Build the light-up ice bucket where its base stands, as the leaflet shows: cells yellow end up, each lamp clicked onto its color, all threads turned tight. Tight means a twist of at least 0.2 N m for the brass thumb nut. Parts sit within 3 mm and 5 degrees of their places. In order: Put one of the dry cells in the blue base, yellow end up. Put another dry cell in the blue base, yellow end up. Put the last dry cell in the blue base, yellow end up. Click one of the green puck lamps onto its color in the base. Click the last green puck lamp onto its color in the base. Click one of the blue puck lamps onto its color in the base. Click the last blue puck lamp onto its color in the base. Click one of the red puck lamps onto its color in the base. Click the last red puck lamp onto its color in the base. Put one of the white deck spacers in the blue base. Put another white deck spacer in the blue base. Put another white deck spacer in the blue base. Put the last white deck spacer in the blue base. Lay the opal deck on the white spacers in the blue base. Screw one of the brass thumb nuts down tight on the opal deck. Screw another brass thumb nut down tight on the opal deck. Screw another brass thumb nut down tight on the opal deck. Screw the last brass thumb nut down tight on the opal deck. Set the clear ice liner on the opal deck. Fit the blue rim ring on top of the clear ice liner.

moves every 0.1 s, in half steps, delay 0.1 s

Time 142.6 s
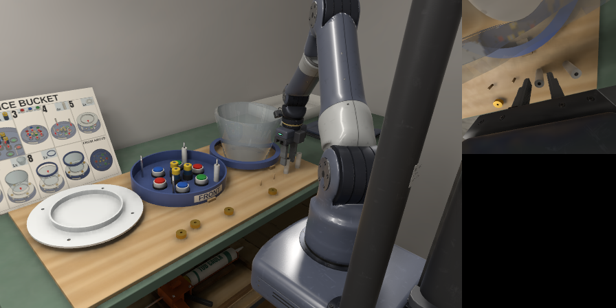C525 R556632519500600500571500570034e560511462

hold
hold
hold
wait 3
R498484499
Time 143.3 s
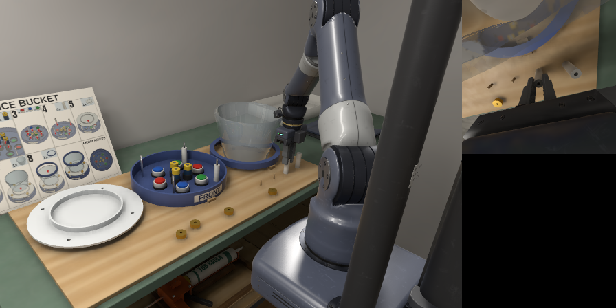C525 R556632519500600500571500571017e560511461

R498466499
R492450494500502500500
R480442487
R454452472500504500500
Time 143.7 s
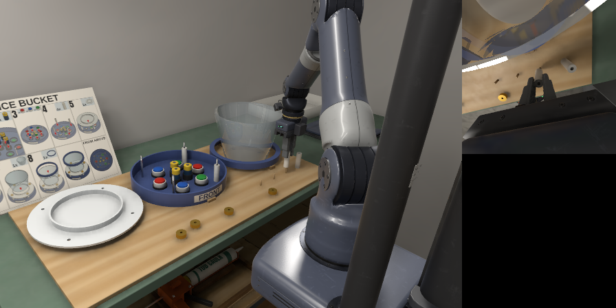C525 R554624518500600500571500570017e560507458

R429466458500508500500
R415478449500508500500
R414484448500508500500
R414486448499510502500
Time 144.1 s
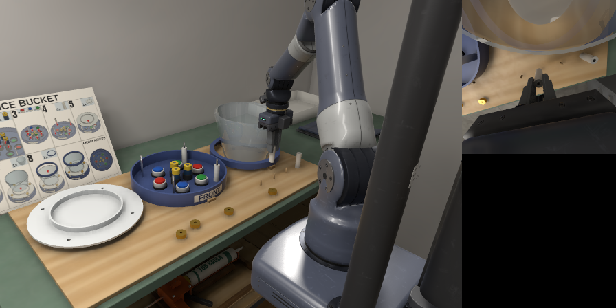C525 R539617509501600500575499566017e554502449

R414488448499510502500
R411486449499508502500
R412486447499508502500
R414486448500508500500
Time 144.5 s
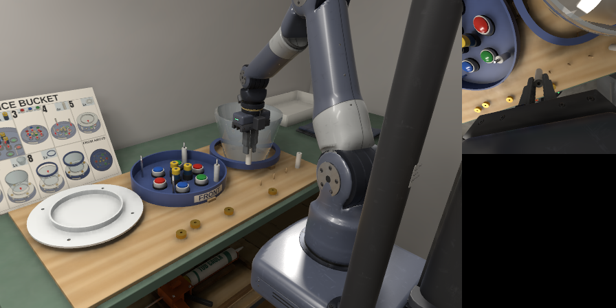C525 R519614498501600500579500561017e546499442

R415486449500508500500
R412486450499508502500
R412486450500510503500
R414488448499510502500
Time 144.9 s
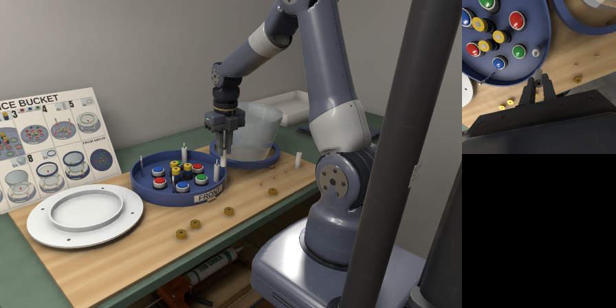C525 R499611487501600500583499555017e539498435

R414486448499508502500
R412486450499508502500
R414488451500508500500
R422492454500508500500
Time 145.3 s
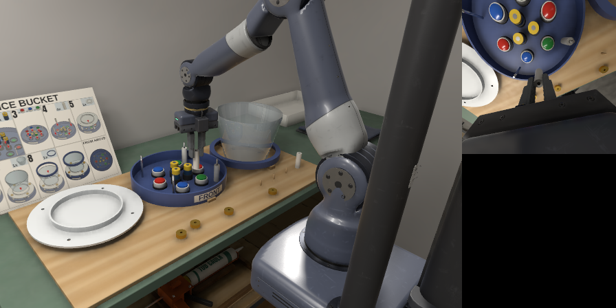C525 R477608475501600501587499549017e529499430

R435496460499506502500
R458504475500504503500
R481512488
R495508496
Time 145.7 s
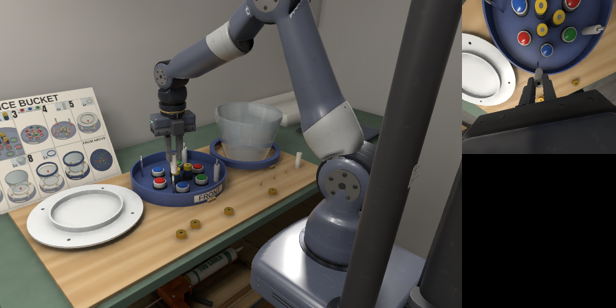C525 R467609469500600501589500546017e525501428

hold
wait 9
R503500500
R504500501
R504502501
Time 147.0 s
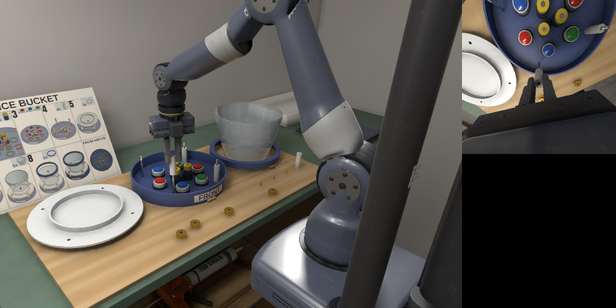C525 R466610469500600501589500546017e524502429

R503506500
R503510500
R503510500
R503510500
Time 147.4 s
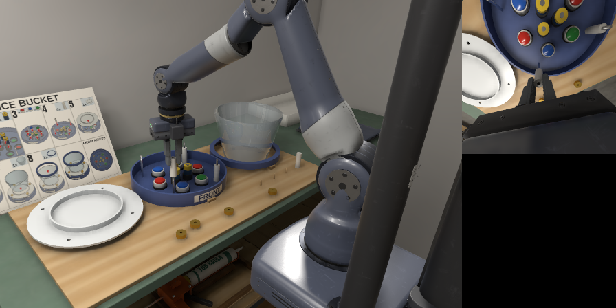C525 R467612469500600501589500546017e523502429

hold
hold
hold
R503510500
R501524498
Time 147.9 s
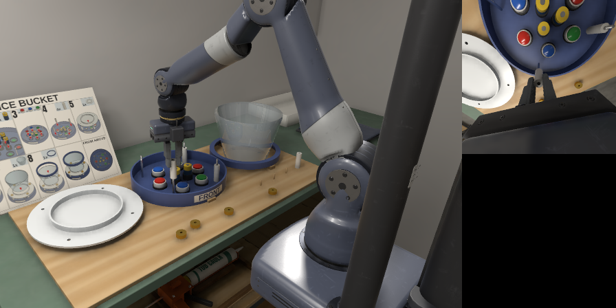C525 R467613469499600501589500546017e523502429

R501540498
R500554500
R502566501
R503550500
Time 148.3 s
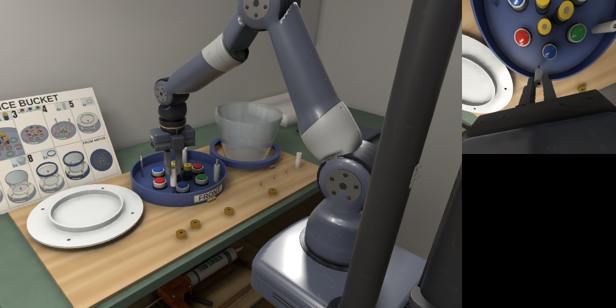C525 R467621468500600501589500546017e519506432

R503536500502500501500
R501522498502500501510
R501508498
hold
